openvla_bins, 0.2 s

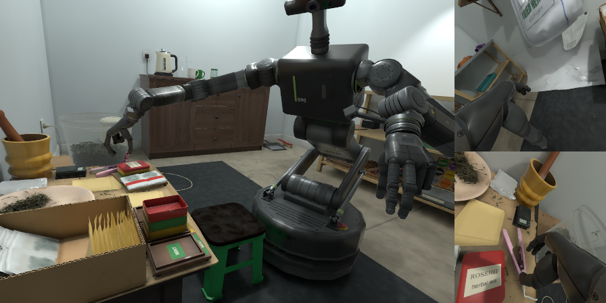R -419 1 958, 4 94 34, -100 7 -7, 47, tips 15 16 124, 24 78 125, 6 78 125, -10 40 66, -21 39 59. L 312 95 471, -14 98 11, 35 -6 94, 96, tips 15 12 123, 24 -105 124, 6 -106 125, -10 -40 66, -21 -39 60. Base. Camera 379, 8 -96 -28

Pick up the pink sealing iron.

125 129 128 125 151 143 137 128 122 128 128 132 128 128 132 128 128 128 128 128 128 128 128 128 128 128 128 128 255 128 128 128 128 128 128 128 128 128 128 128 128 128 128 128 128 128 128
